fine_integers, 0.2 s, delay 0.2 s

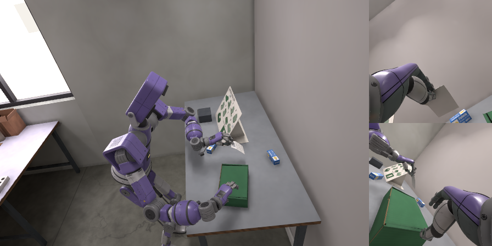R 553 -149 148, 30 52 -80, 33 73 60, 65, tips 15 7 124, 21 87 125, 4 87 125, -12 87 122. L 528 192 204, 84 19 -51, -49 -12 -86, 0, tips 15 -39 124, 21 -50 126, 4 -52 124, -12 -49 121. Base. Camera 705 -955 1226, -30 76 -58, 95 25 -17
55266,-14867,14826,6253,27416,8987,6481,1496,689,12433,2123,8663,12516,383,8678,12526,-1207,8737,12204,52832,19151,20402,-17360,13701,-7875,0,1534,-3940,12410,2086,-5041,12565,439,-5178,12441,-1239,-4897,12081,0,0,0

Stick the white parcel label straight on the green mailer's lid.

55228,-14768,14864,6250,27411,8972,6499,1489,682,12432,2129,8631,12533,387,8663,12530,-1204,8750,12205,52761,19280,20377,-17363,13698,-7890,12,1716,-4731,12146,2056,-4469,12341,454,-4888,12295,-1234,-4860,12021,609,-716,0
